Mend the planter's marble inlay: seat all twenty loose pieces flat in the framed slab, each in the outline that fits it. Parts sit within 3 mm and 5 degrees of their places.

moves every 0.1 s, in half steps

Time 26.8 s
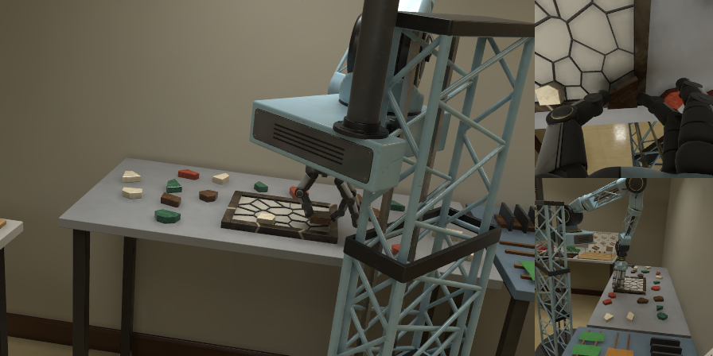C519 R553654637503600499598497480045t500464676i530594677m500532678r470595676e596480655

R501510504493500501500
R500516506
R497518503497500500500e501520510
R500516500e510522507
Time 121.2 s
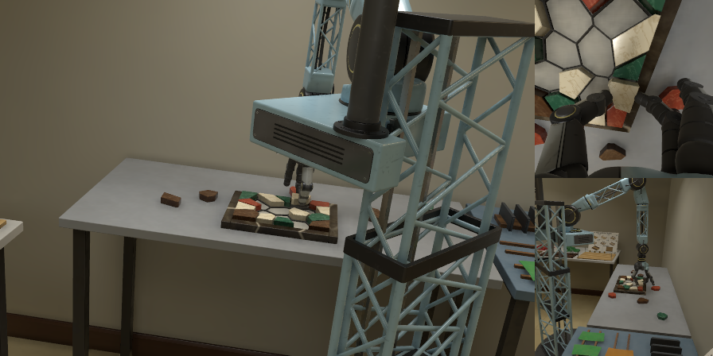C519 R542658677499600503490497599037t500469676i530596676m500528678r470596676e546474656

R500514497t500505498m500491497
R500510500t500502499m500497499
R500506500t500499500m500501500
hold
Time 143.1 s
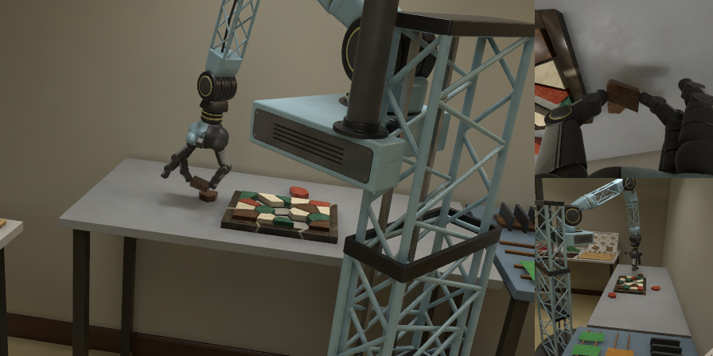C519 R471650668490599505403489524052t500461676i530597675m500536678r470602674e504471640

R630504506501522510500
R629506505501522510500
R624506506501522510500
R616508503501522510500
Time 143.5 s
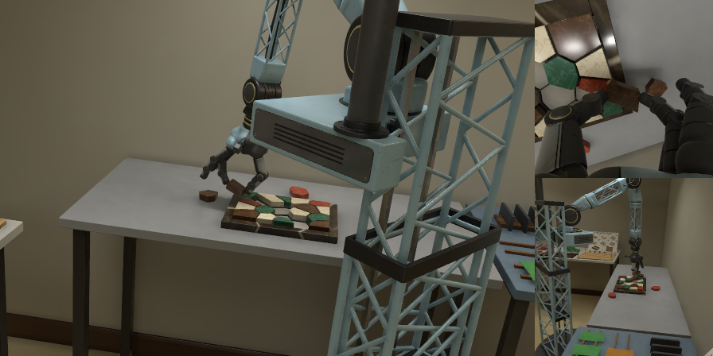C519 R494651669485598509409482537052t500461676i530594676m500536678r470602674e527470649

R605508503500518508500
R575506502500512506500
R544504502500508503500
R516502499
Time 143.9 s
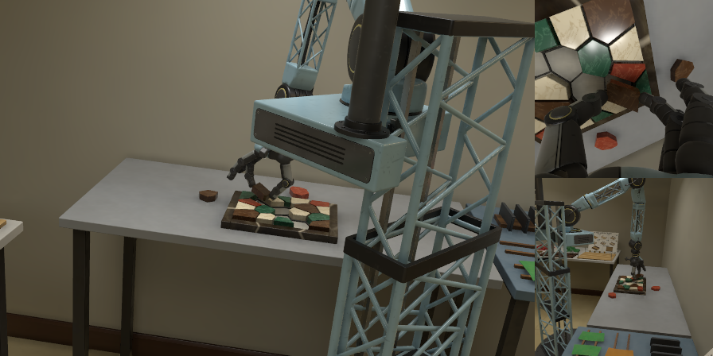C519 R513653670480597511415477547052t500461676i530594676m500536678r470602674e545471654

hold
hold
hold
R497506500
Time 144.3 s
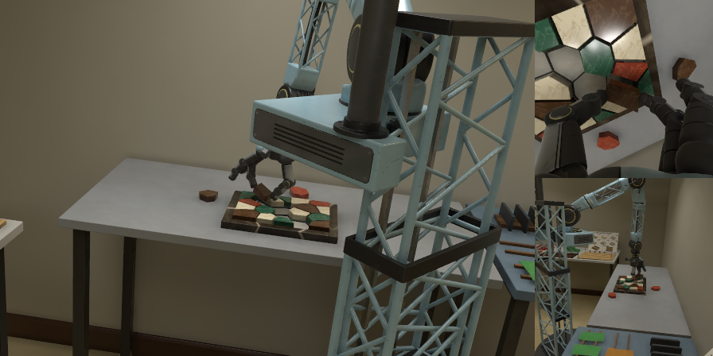C519 R514653670480597511415477548052t500461676i530594676m500536678r470602674e545471655

R497512500499500501500
R499518501
R501520501
R500518500
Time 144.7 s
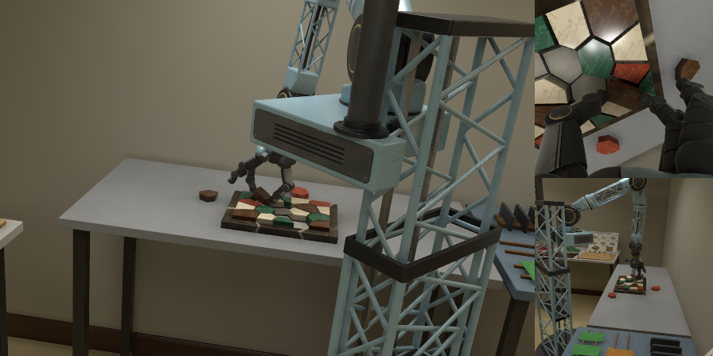C519 R514656670480597511415477548052t500461676i530594676m500536678r470602674e546475657

R499516499t500507499m500491498r500504497
R500510500t500502500m500497500r500502499
R500506500t500499500m500501500r500501500
R500502500
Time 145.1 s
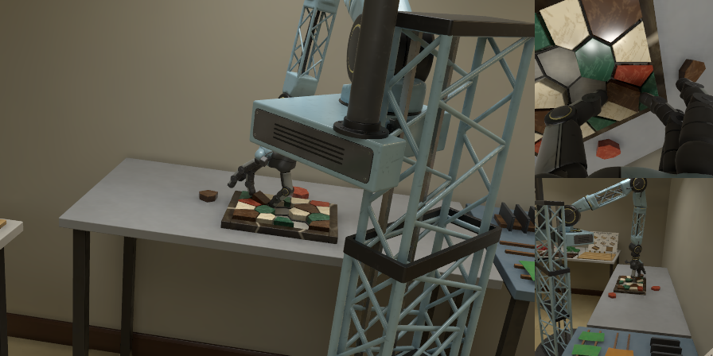C519 R514659670480597511415477548054t500460676i530594676m500537679r470602674e545477658

R500502500t500499500m500501500
Rt500498500i500506498m500502500r500504497
Ri500518491m500504500r500513491
Ri500518490m500503500r500513491
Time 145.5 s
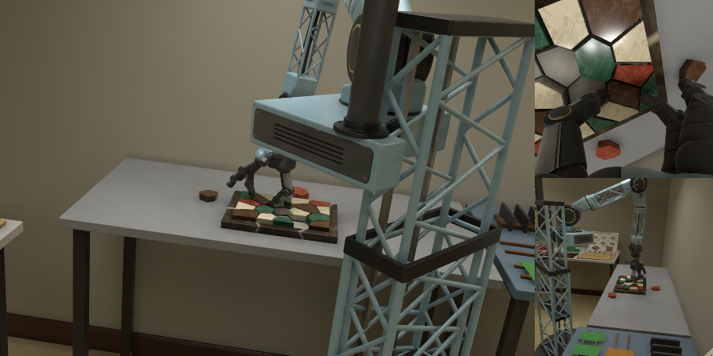C519 R514659670480597511415477548057t500459676i530601673m500538678r470606671e545477658

Ri500516490r500514490
Ri500515489r500511491
R500494500r500508493
R500490500i500508494r500505496
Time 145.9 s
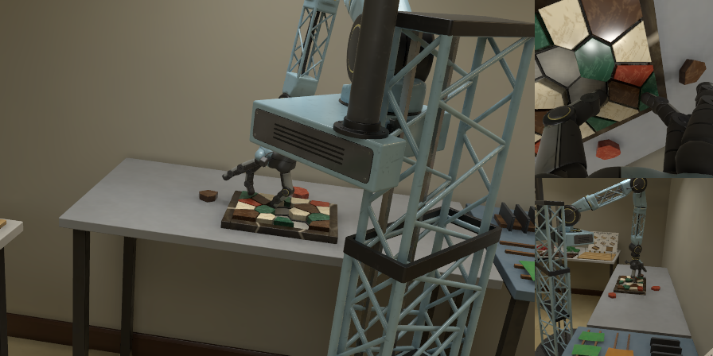C519 R514659670480597511415477548059t500458676i530620660m500540678r470620661e545477658

R499484499i500504497
R500480500t500499500i500502498m500501500
R507478510501496499500
R518480524501488496500i500501499
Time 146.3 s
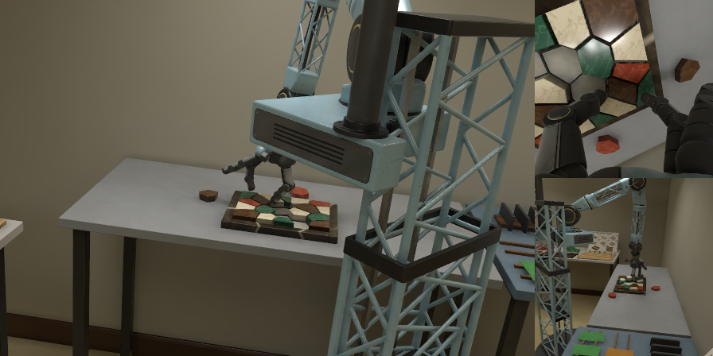C519 R514655671480597511415477547060t500458676i530622659m500540678r470624658e546473656

R541488553500472492500t500499500i500504496
R563498584500456486500
R584510608499444482500i500503497
R591516618497438480500i500504497
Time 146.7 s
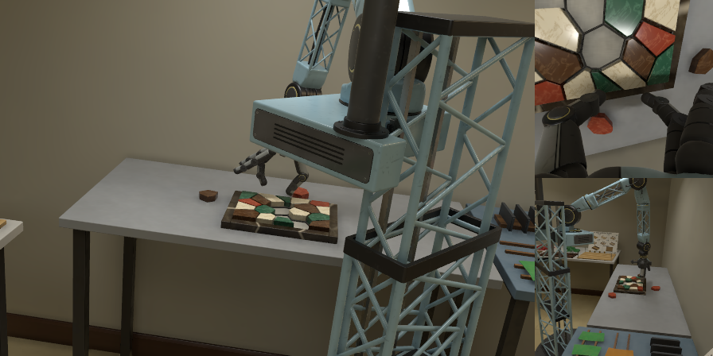C519 R526655686486599506403485520060t500457676i530622659m500541678r470624657e556475657

R589520612497440483500
R577518601497448486500i500502498
R553516568499464490500
R527510538500480494500
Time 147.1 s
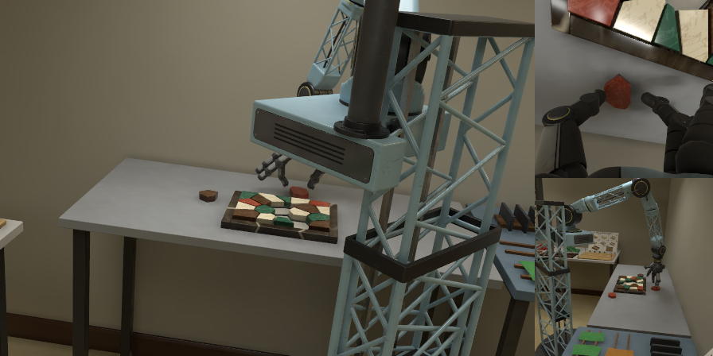C519 R541658705495600500401495485061t500457676i530625657m500541678r470624657e574486662

R507506513
hold
hold
R499500499500500500500
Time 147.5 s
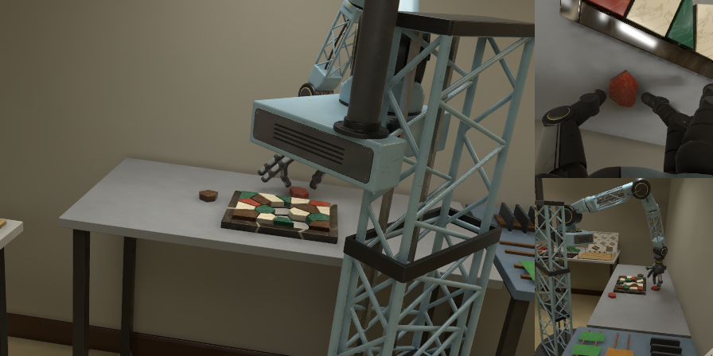C519 R543659708496600500402496480061t500457676i530625657m500541678r470624657e574487663

hold
hold
R500506500499502499500
R500514500
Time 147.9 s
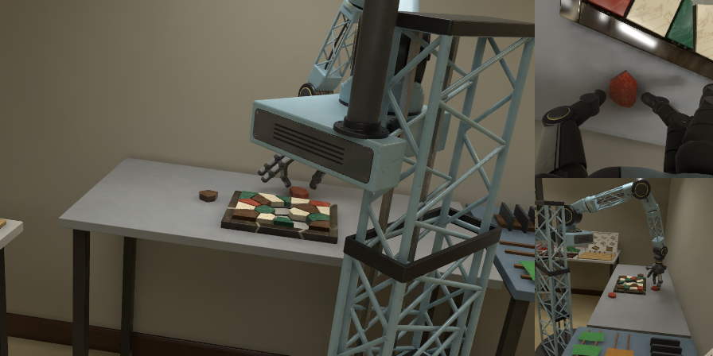C519 R543660708496600500402496480061t500457676i530625657m500541678r470624657e574487663

R500522500
R500524500t500502500m500498500
R500518500t500506500m500494500
R500510500t500509500m500491500
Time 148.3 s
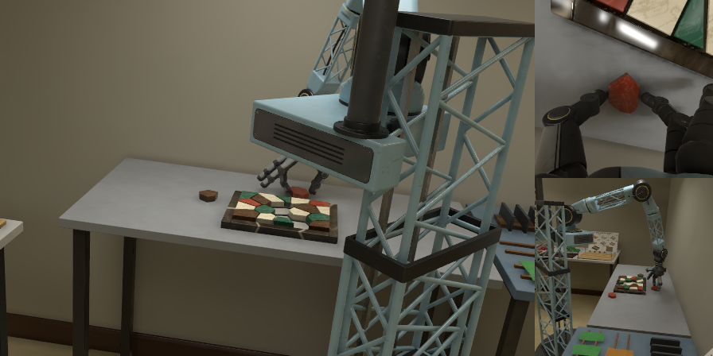C519 R543664708497600499402496481057t500458676i530625657m500539678r470624657e573491664

R500504500t500511500m500489500
Rt500501499m500498499
Rt500502499i500497502m500494498r500498502
R499502499t500505498i500493506m500489497r500494505
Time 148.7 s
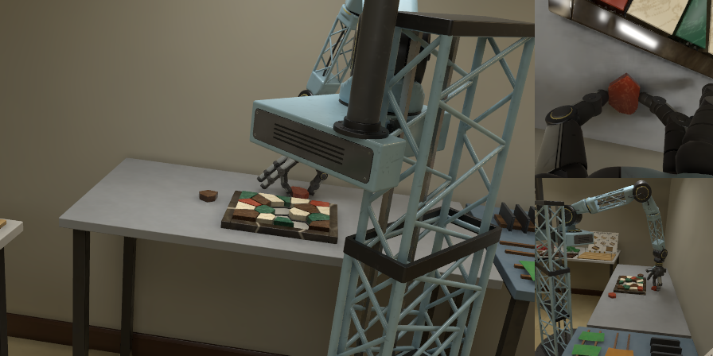C519 R543665708497600499402496481050t500462676i530623658m500535678r470624658e573491664

Rt500507498i500493506m500488497r500493506
Rt500509498i500492506m500487497r500492506
R500494500i500492506r500492506
R500484500i500492506r500492506
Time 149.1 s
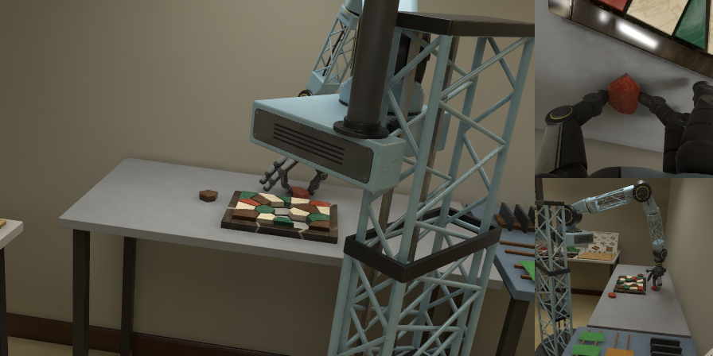C519 R543664708497600499402497481049t500463676i530614666m500535678r470614666e573491664

R500470500i500492505r500492505
R500458500i500492505r500492505e517468486
R499450496500504500500i500492505r500492505
R497452486500512500500i500492505r500492505
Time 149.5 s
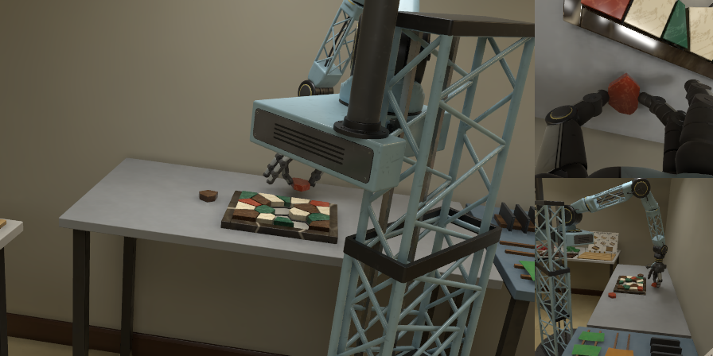C519 R543657708497600499402497482049t500463676i530605671m500535678r470606671e575485662

R489460466504532501500i500492504r500493504
R478472438507558504500
R471484416508576506500
R468494408507584507500i500496501r500498501
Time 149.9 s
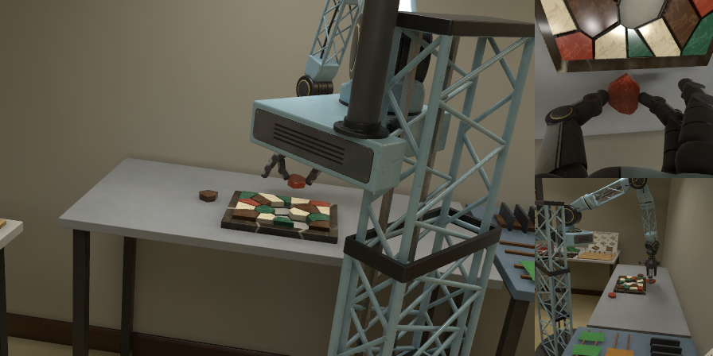C519 R539651694495600507404493526049t500463676i530597675m500535678r470599675e562473657

R466500407507588507500
R465504399507596510500
R464506392508600514500
R467508395508596514500
